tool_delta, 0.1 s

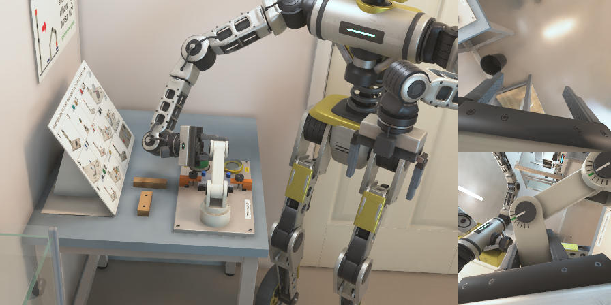R 42 775 1316, 91 -20 -36, 0 87 -48, 42. L 335 583 905, 0 100 0, 84 0 -55, 110. Base. Camera 936, 4 51 86, 100 -8 0

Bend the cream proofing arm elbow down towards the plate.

R502500502500501498486 L500500500 B500500500
